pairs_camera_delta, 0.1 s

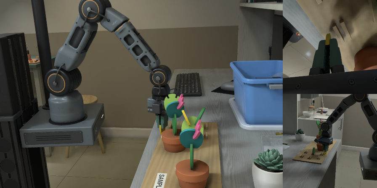R 80 114 1182, 5 96 27, 86 10 -50, 6. Base. Camera 498, -5 -96 -28

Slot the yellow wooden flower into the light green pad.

position x=-2 y=-33 z=-11 rotation rx=-1.4 ry=-2.7 rz=-3.0 grip=-6
